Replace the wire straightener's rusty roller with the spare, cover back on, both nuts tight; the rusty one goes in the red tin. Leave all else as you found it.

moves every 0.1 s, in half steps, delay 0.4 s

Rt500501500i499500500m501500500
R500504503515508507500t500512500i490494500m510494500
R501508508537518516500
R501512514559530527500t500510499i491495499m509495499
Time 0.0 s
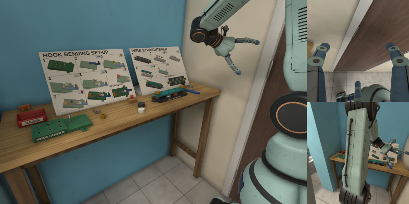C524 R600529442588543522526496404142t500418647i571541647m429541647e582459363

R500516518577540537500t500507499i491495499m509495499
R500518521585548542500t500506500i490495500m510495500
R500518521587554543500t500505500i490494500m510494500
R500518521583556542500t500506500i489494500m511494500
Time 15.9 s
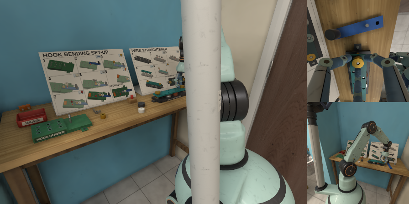C524 R544581492500600500509500400037t500474646i523513647m477513647e537476416

R500500500500496500500t500506500i495498500m501500500
R500500500500490500500t500501499i499500499m502499499
R500500500500480500500t500506497i492495496m510494495
R500500500498444499500t500511494i486491492m517491491
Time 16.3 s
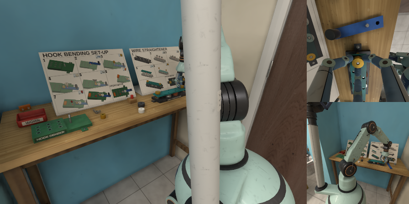C524 R544581492500600500509500400026t500479647i518510647m481511647e537476416

R500500500498404499500i486491492
R500500500498386499500t500512495i485490492m517492491
R500498500500380500500t500513494i484489490m519492490
R500498500501380498500t500514493i482488489m521491489
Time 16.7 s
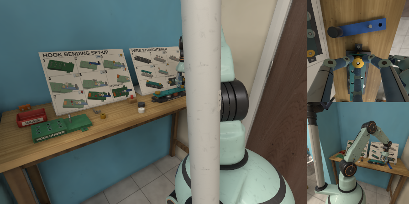C524 R544581492500600500523500403024t500480647i517510646m482509647e537476416

R503498500500382497500t500515493i481487488m522490488
R502498501500382497500
R502498501498382499500m522491489
R502498501498382499500
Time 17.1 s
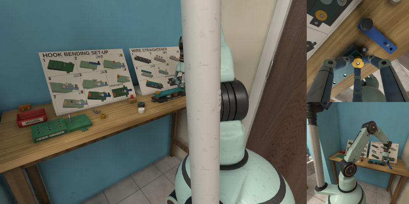C524 R544582492500600500593500463023t500481646i516510646m482509646e537476416

R502498501500380497500
R502498501500380497500
R502498501498380499500
R500498503498384499500
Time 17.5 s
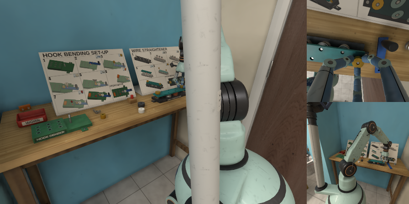C524 R544581491500600500587500549022t500481646i517509646m483508647e537476416

R500498503501384498500
R500498500501382498500m521492488
R500498500498380499500
R499498502498380499500
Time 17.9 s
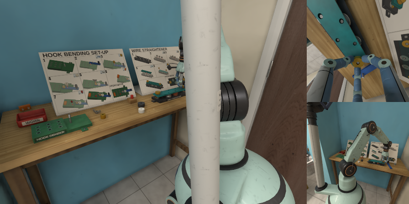C524 R544581491500600500516500599022t500481646i517509646m483509647e537476416

R500498500500382497500
R500498500500380497500
R500498500500382497500
R500498500500384500500
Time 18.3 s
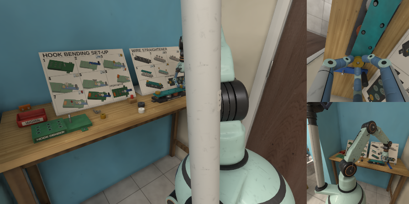C524 R544581492500600500433500575022t500481646i517509646m483509647e537476416

R500498500498382499500
R500498500500382497500
R500498500501382498500
R500498500501382498500
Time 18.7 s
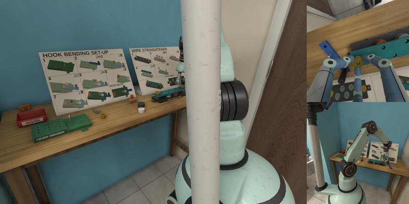C524 R544581492500600500400500495022t500481646i517509646m483509647e537476416

R500498500500388497500
R500498500498432499500
R501500498500476500500
Rt500512494i483490491m519494490
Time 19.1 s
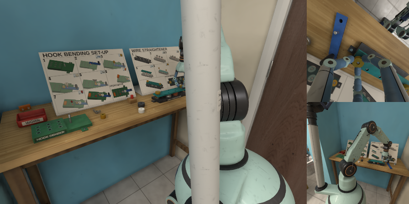C524 R544581492500600500442500419022t500481646i517509646m483509647e537476416

Rt500510496i486491493m516495493
Rt500508496i488493494m513496494
Rt500503499i496498498m505498498
R502500501500506500500t500499500i501500500m499500500
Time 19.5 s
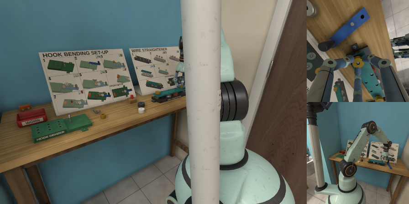C524 R544581492500600500469500405022t500481646i517509646m483509647e537476416

R502500501500522500500t500497500i503501500m498501500
R500500500500542500500t500495500i504502500m496502500
R500500500500572500500t500494500i504503500m495503499
R500500500500600503500t500497500
R500500500500614503500m498501500
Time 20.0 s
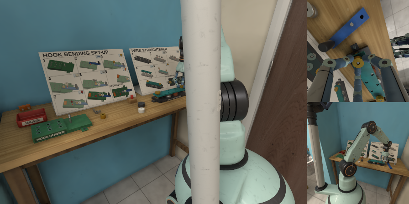C524 R544581492500600500462500408027t500479646i519510647m481511647e537476416

R500500500502616501500
R500500500502616501500
R500500500500616503500
R500500500500616503500
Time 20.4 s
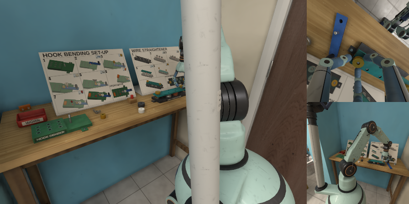C524 R544581492500600500412500452037t500474646i523513647m477513646e537476416

R500500500500614503500
R500500500500616503500
R500500500499616502500
R500500500499616502500
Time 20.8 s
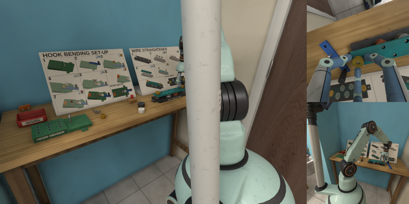C524 R544581492500600500407500537037t500474646i523513647m477513647e537476416

R500500500502614501500
R500500500502614501500
R500500500502616501500
R500500500500616503500
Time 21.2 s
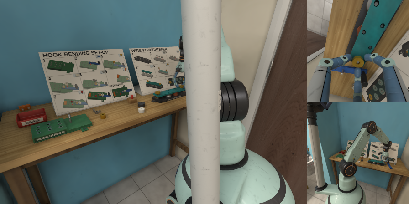C524 R544581492500600500470500595037t500474646i523513647m477513647e537476416

R500500500500616503500
R500500500502616501500
R500500500502614501500
R500500500502616501500
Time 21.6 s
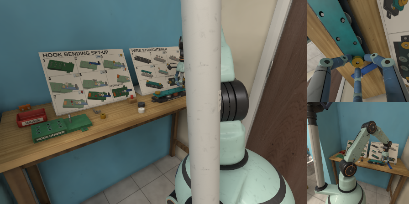C524 R544581492500600500554500584037t500474646i523513647m477513647e537476416

R500500500500614503500
R500500500500614503500
R500500500502616501500
R500500500502616501500
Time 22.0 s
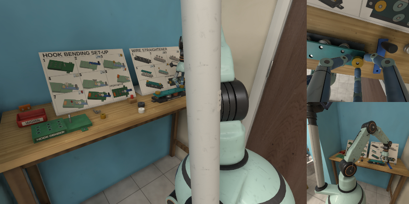C524 R544581492500600500597500523037t500474646i523513647m477513647e537476416

R500500500500614503500
R500500500500616503500
R500500500500608500500
R500500500500566500500
